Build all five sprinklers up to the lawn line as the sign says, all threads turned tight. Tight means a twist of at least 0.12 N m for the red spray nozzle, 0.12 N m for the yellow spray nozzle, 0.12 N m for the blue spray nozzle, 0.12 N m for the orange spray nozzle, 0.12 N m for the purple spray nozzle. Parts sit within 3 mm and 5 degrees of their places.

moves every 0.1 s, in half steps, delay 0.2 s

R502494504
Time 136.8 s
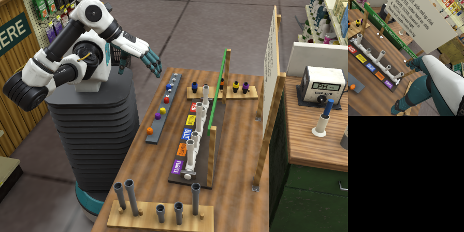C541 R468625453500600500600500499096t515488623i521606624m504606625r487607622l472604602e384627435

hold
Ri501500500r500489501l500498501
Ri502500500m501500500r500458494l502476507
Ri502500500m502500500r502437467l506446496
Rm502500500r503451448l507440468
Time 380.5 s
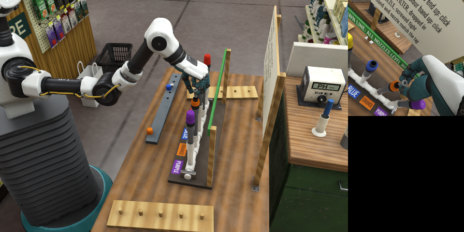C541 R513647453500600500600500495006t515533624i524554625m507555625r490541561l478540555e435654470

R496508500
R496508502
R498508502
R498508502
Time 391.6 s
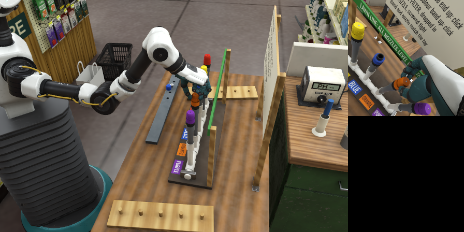C541 R512652453500600500599500511018t515530624i524564625m506564625r490543556l478542551e434658465

Rt499509498m500495498
hold
R496496500500508500500
R496498500500520500500
R496498500500530500500
R496498500500534500500
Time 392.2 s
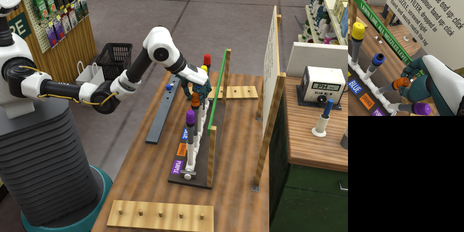C541 R512652453500600500600500506018t514530624i524564625m506564625r490543556l478542551e434659466

R496498502500534500500
R496500502500534500500
R496500500498536500500
R496498502498536500500
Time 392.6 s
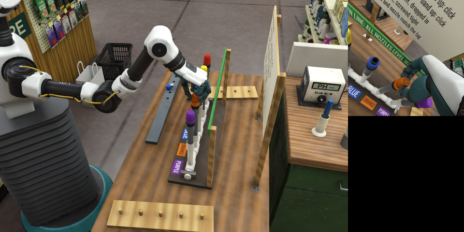C541 R512652454500600501599500485018t514530624i524564625m506564625r490543556l478542551e435660469

R496498502500528500500
hold
hold
hold
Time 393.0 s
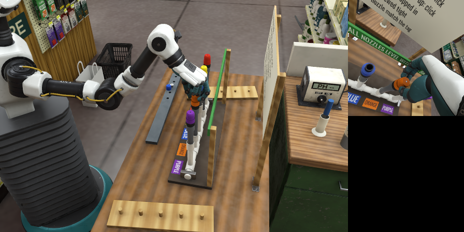C541 R512652454501600500593500464018t514530624i524564625m506564624r490543556l478542551e435660473

R496494500498498502500t501505499i500497499m500497499
R496488500498496502500t499500500i500499500m500499500
R492488506500496500500t500498500i500502500m500502500
R486490510500496500500t500498500i500503500m500503500
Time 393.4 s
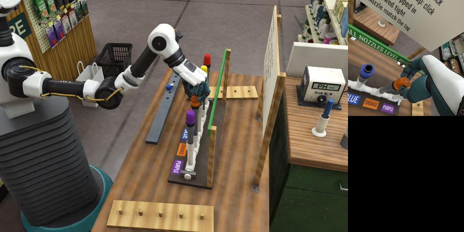C541 R512652454499600500593501465020t514529624i524564625m506564625r490543556l478542551e435659474

R482492498500494500500
R482494484500494500500
R476494476500494500500i499497499m500497499
R478494476500496500500
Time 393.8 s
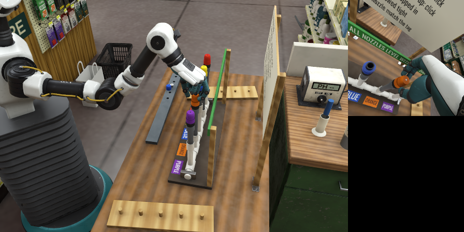C541 R510651452499600500595500468027t514527624i525572626m506568625r490543556l478542551e435661472

R510494482500496500500i498492499
R546496491500496500500i498490498
R540496509500494500500t500499500r500500501l500500501
R512498522500494500500i500501500m500501500r500500503l501498503
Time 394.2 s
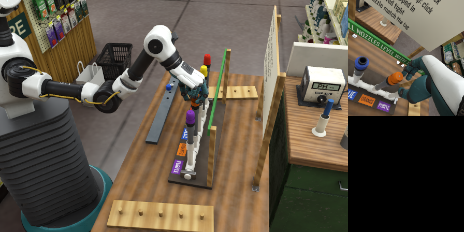C541 R513651449499600500595501470024t514527624i523566625m506567625r490543556l478542551e435657471

R498498526500494498500t502500500i501503501r500499504
R502498528t505501500r500500503l500499503
R512498526500496498500t506503500r500500502
R514498524500496500500r500499501
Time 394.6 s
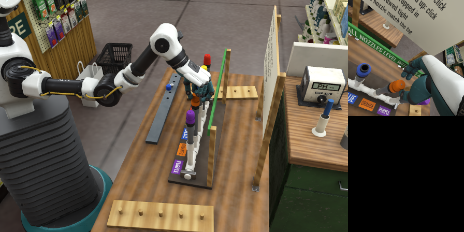C541 R515651452499600500596501474031t510521624i524567625m506568625r490542560l478540554e435656473

R486498528500494500500t505509499r500499501
R454500531t503510498
R456498509500496498500t501505499r500499501l501500501
R480494482500494500500t498499500i500501500r500500502l501499503
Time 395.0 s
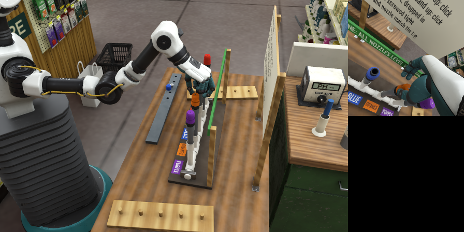C541 R513651458499600499597501477025t517527624i524567625m506568625r490541561l478541555e435659475

R492494464r500500502
R487496456500496500500m499495499r500500502
R479496460500496500500m499494499
R480496468500496500500
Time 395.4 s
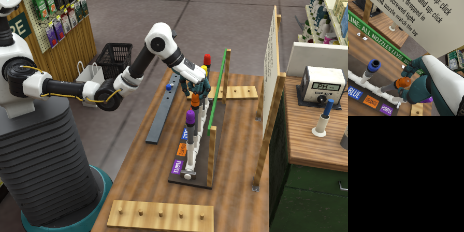C541 R511651453500600500598500480029t515526624i524571625m506570626r490541564l479540558e435661469

R514496486500496500500i499494499m500499500
R548498501500496500500i499492499m500501500
R540498515500494500500i500497500
R508498522500494500500t500499500i500500501r500500501l500500501
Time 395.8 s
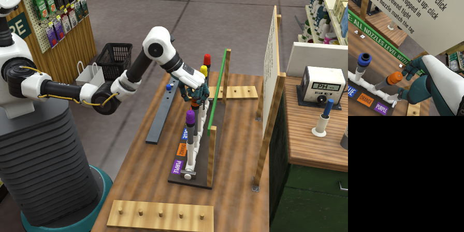C541 R515651449499600500599501483026t514525624i524567625m506567625r490541564l479540558e435657469

R494498524t502501500i500502500m500501500
R498498528500496500500t504502501i500501500
R508498528500496500500t505503501
R510498526500494500500t506505500
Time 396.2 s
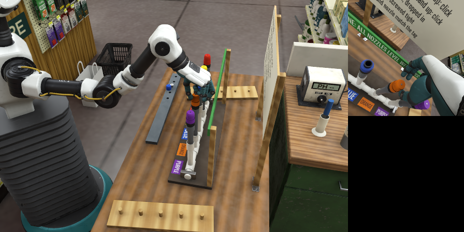C541 R515651453499600500599501487033t512520625i524568625m506568625r490541565l478539559e435656471

R482498526t505508499
R452498523500496498500t503510499
R456498503500496498500t500504499
R482494482500494500500t498499500r500500501
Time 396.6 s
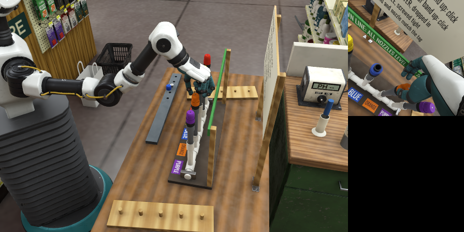C541 R512652458499600499599501489026t517527624i524568625m506568625r490541565l478539559e435660472

R496496464
R493496456500496502500m500494499
R485496460500496500500m500494499
R484496466500496500500m500496499
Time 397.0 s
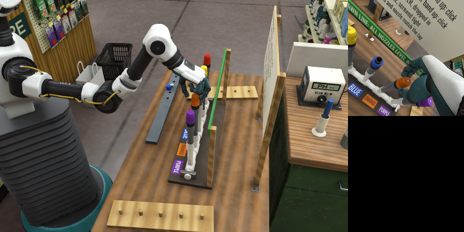C541 R511651453499600499600501493029t515526624i524571626m506571626r490541566l478539559e434660467

R516498486500496500500i499494499m499500500
R546496505500496500500i499492499m500501501
R538496522500494500500i499496499m500501500
R506496524i500501500
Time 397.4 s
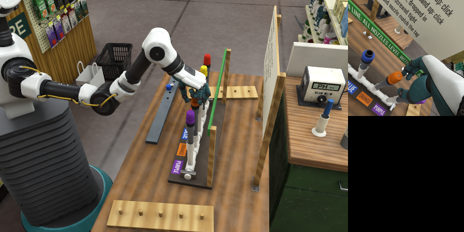C541 R514651449499600500600501496027t515526624i524568625m506568625r490541566l478539559e434656467

R492498524500494498500i500502500
R494498528t504502500
R504498530500494500500
R508498528t506505499
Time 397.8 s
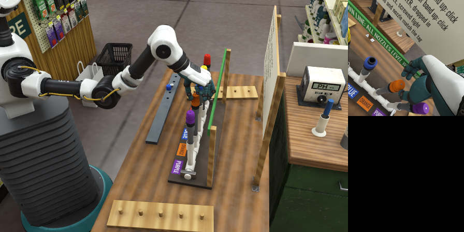C541 R515651453500600500600500499031t511522625i523568625m506568625r490541566l478539559e435656469

R480498524500496500500t505507499
R450498517500496498500t503509498
R456496499500494500500t500504499
R484494480t498499500
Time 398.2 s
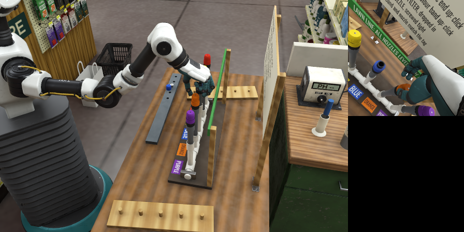C541 R512652458500600499600500502027t517526624i523569625m506568625r490541566l478539559e434660469

R500494466502496502500t498498501
R499496456500496500500
R489496456500496500500m499494499
R488496464500496500500
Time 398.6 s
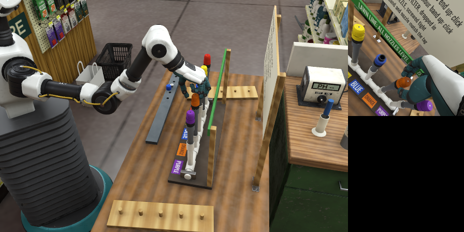C541 R511652453499600500600501506030t515526624i524571626m506571625r490541566l478539559e434659465

R516498488500496500500i499494499m500499500
R546498509500496500500i499491499m500501500
R534496526500496500500i500496500l500500501
R504496526498496498500i500500501
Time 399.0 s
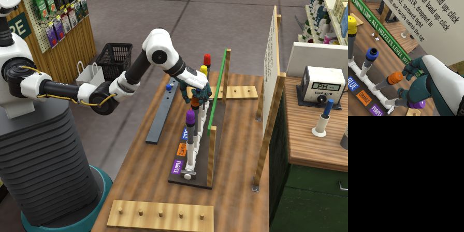C541 R516652450499600500600501509027t515525624i524567625m506568625r490541566l478539559e434654466

R488496524498496498500i500501500
R490496528500494500500i500501500
R500496532502494500500t506501500
R502496532t509501500
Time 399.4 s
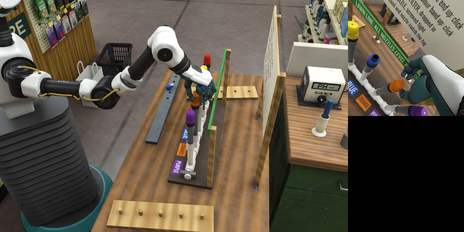C541 R515652453499600499599501512028t508525624i524568625m506568625r490541566l478539560e435654468

R474496528502496500500t513503500
R446496525500494500500t516506500
R458496507t512507500
R490496480500496500500t500501500
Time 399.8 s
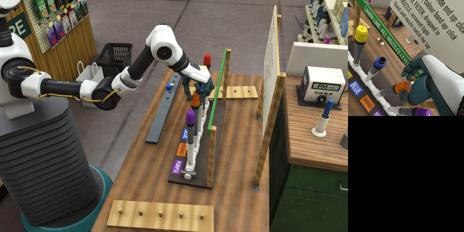C541 R511652458500600499599500516028t517524624i524568626m506568625r490541566l478539560e434659467

R506498464502496502500t496499501
R503498454502496500500t495498500m500496499
R495496454500496500500t497499500
R492496462m500496500
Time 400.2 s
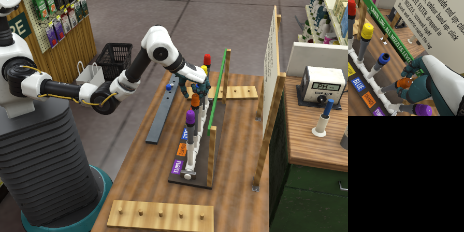C541 R511652453499600500598501519029t516525625i524569626m506571626r490541566l478539560e433658463

R518496486500498500500i498495499m500499500
R542496513500496500500i498492498m500501500
R532496530
R502496528498496500500i500499500
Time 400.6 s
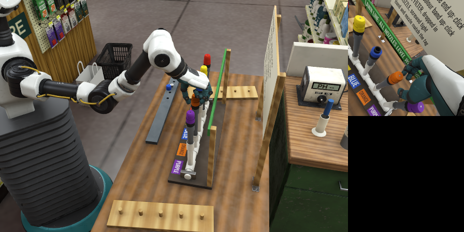C541 R515652449499600501598501522027t515525624i524568625m506567625r490541566l478539560e434652465

R484496524498496498500i500501501
R484498524500494498500
R482496516500494500500t506501500
R480496504t508501500
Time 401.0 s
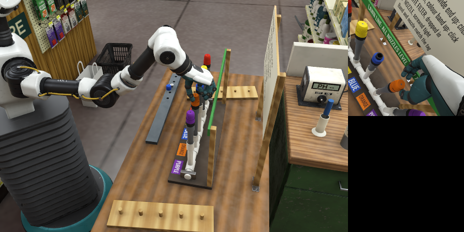C541 R515652453500600499597500525029t509524624i524568626m506569625r490541566l478539560e434653466

R484494498500498500500t509502500
Rt504502500
Rt499500500
hold
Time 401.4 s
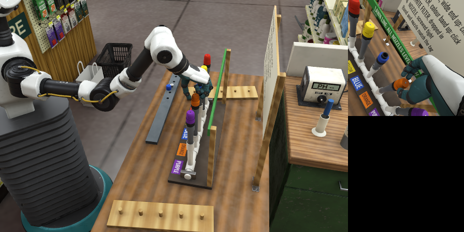C541 R513652454499600499596501527027t518525624i524568626m506569625r490541566l478539560e434655465

hold
R496496502t499500500
Rt499504500i500494499m500495500
R496502502
R496506500t499504500i500495500m500495500
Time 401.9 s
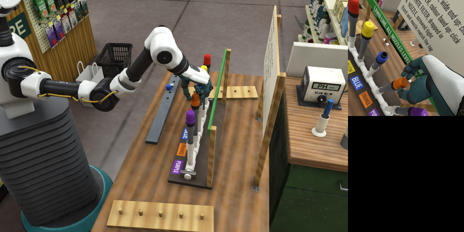C541 R513652453499600499596501527027t516525624i524568626m506568625r490541566l478539560e434655465

R496504500502502500500t500499500i500501500m500495500
R496502500502504500500i500501500m501500500
R496502500500506500500t501511497i499494498m500496498r500500499l501500499
R496500500500510500500t502523493i498488497m499490496r500500497l501500497
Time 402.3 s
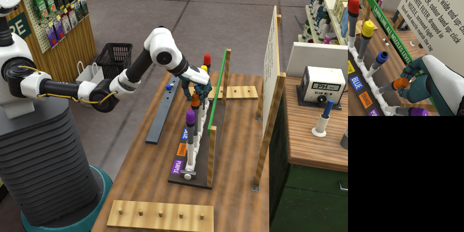C541 R513652453500600500597500526021t515527624i524564625m506563626r490541566l478539560e434656464

R496498502500520500500t502523493m499490496
R496496502500530500500t502520494r500500497l501500497
R496496502498536500500r500500497
R496496500498538500500t505523492i498489496m499489495l500500498
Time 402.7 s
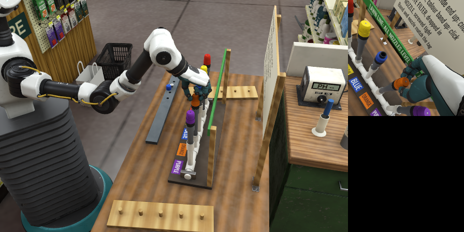C541 R513653453500600500599500516017t514530624i523563625m506562625r490541563l479540557e434658465

R496498500500538500500t507526490i498488495m499488494r500500497l500500498
R496496500500538500500t508529489i498486495m499486494l500500498
R496496498500538500500r500501497l500501498
R496496500498538500500l500501498
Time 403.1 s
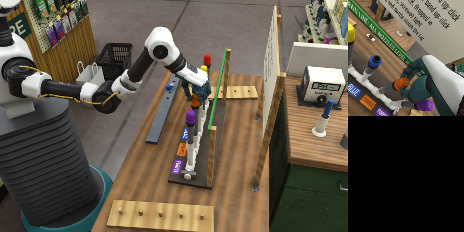C541 R513653454500600500599500487016t510530623i524561625m505562624r490540559l479540554e434660469

R496496500498538500500t512529489r499501498l500501498
R496496498500536500500
R496496500500500500500
Rt515529488r500501499l500501499
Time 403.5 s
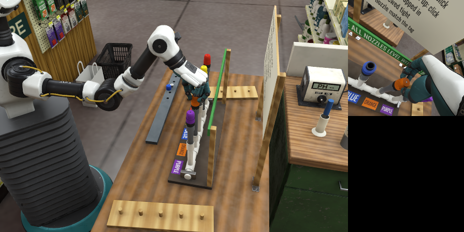C541 R513653454500600500593500462015t508531623i524561625m505562625r490541557l478541552e435660473

hold
hold
Rt515529488i497486494r500501499
Rt515527489m500488494
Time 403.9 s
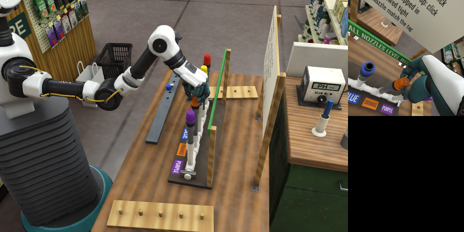C541 R513653453500600500595500468015t509531623i524561625m505561625r490542556l478542551e435661472

R496496502t507514496i498493498m500494497
Rt499500500i500500501m500501500r500499500
R494494504t499498500i500502500m500502500
Rt500496500i500504500m500504500
R496486502t503494500i499507500m500506500r500500503l500499502
R496472502t505495501i499506500m501506500r500499503l500499503
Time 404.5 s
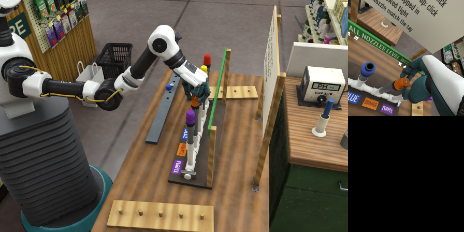C541 R512653454500600500595500468020t508529624i525564625m505565625r490542556l478542551e435661473

R496462512t505498501i499503500m501503500r500499507l501498506
R494462526m501500500l500499504
R495462552500502498500r500500503l500500503
R495464578r500500502l500500502
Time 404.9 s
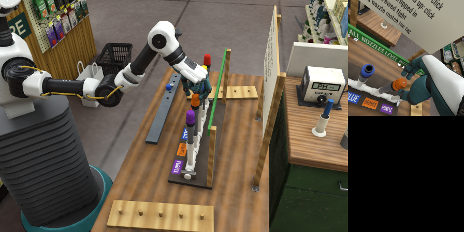C541 R512648455500600500595500468031t513524624i524570625m506570625r490541561l478540555e436655476

R493468602498504498500t501500500r500500502
R493474610
R491486612500504498500r500500502l501500501
R487500610
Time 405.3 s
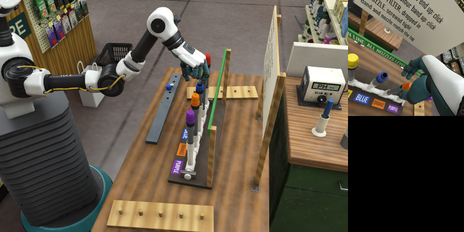C541 R512641474501600499594499466030t515524625i524570625m506569625r490541565l478540558e436652490

R483518608500504500500
R483532604l500499501
R481544600500502500500
R479552596500502500500
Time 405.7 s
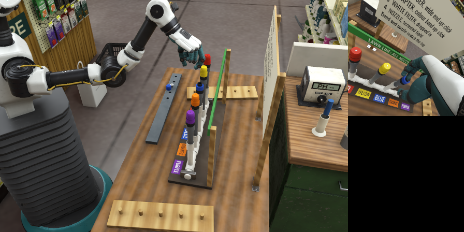C541 R509644494501600499593498463030t515524625i524570625m506569625r490541566l479540559e434656504

R479558594500502500500
R479564590500502500500
R477566584500502500500
R477568582500502502500
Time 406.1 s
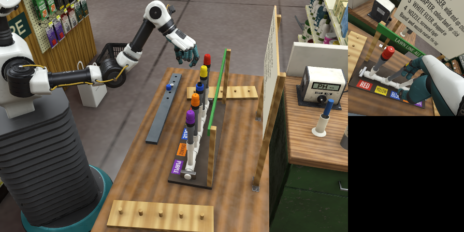C541 R506655513502600499593498462030t515524625i524570625m506569625r490541566l479539560e429667515

R477570582502502502500
R477574584
R475574582500502500500
R475574580
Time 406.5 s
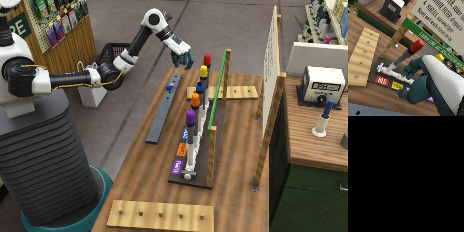C541 R501670530501600499592499461030t515524625i524570625m506569625r490541566l479539560e421677524

R477574578
R477576576
R475578574
R475580570502500500500
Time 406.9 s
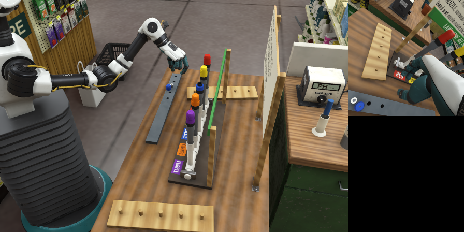C541 R497686546501600499592499460030t515524625i524570625m506569625r490541566l479539560e413684532

R475582566
R477580560
R483568546500500500500
R488554530
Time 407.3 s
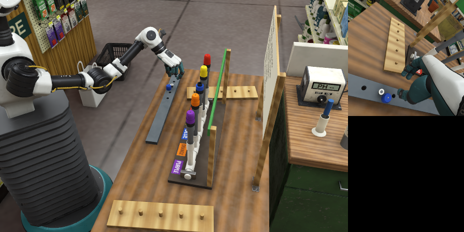C541 R492703560500600500592499460030t515524625i524570625m506569625r490541566l479539560e404690537

R494530512
R496512504
hold
hold
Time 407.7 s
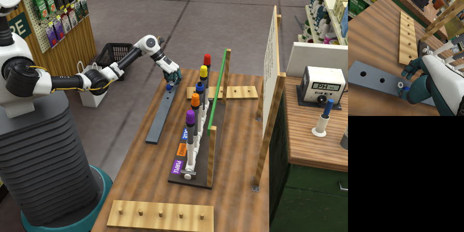C541 R490713565500600500592500460030t515524625i524570625m506569625r490541566l479539560e402692537

R496496500t500502500i500499500m500499500
R494504500t500506500i500495500m500495500
R494514498
R494518498t500505500i500495500m500495500
R496514498t500505500i500495500m500495500
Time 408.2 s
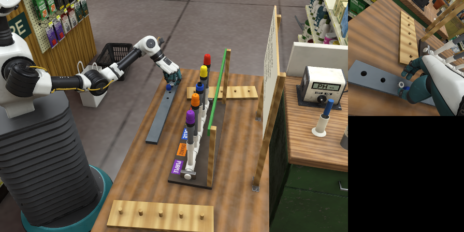C541 R490714565500600500592500460024t515528625i524567625m506566625r490541566l479539560e401693537

R498506500t500505500i500495500m500495500
R498502500t500505500i500495500m500495500
Rt500505500i500495500m500495500
Rt500500499i500495500m500495500
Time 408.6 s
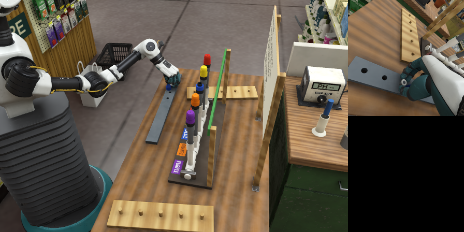C541 R490717565500600500592500460011t515534625i524560626m506560625r490541566l479539560e401694537

Rt500503499i500499500m500499500
Rt500506498i499499499m500499499r500500498l500501498
Rr500500497l501500497
Rt501506499i499498499m500498499l501500497
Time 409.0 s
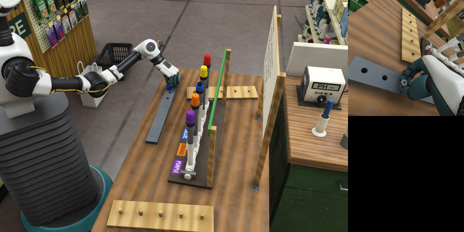C541 R490717565500600500592500460009t515534625i524558626m506558626r490541566l479539560e401694537

Ri500497499r500500497l500500498
hold
hold
R498484502
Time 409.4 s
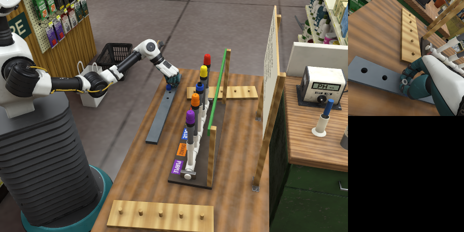C541 R490717565500600500592500460007t515536624i524558625m506558626r490541562l479539556e401694537

R498468502
R498448500t500504499m500497499r500501499l500501499
R498432496
R502412486
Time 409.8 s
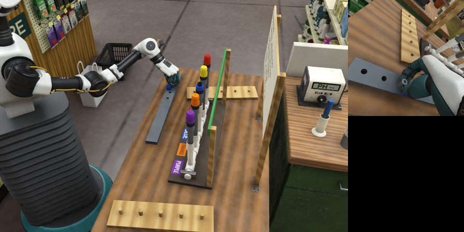C541 R490712565500600500592500460006t515536625i524558625m506558625r490541561l478540556e402692537

R508396474
R513394458
R521400442
R527412428
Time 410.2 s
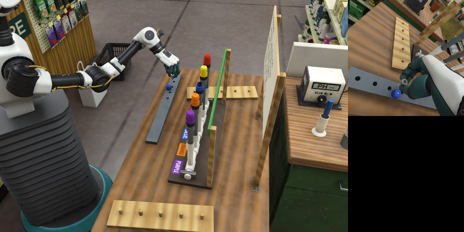C541 R492693560500600500592499460006t515536625i524558625m507557625r490541561l478540555e407685537

R531420416498498498500
R531430410
R529434410498498498500
R529430408500498498500
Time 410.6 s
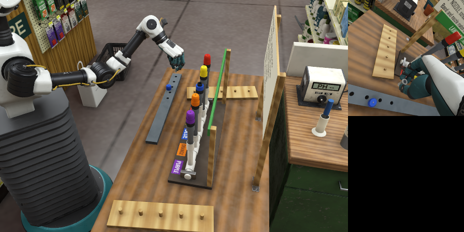C541 R498679546501600499592499461006t515536625i524558625m507557625r490541561l478540555e417678530

R525430410500496498500
R521424410500496498500
R517424412500496498500
R515422412500496498500
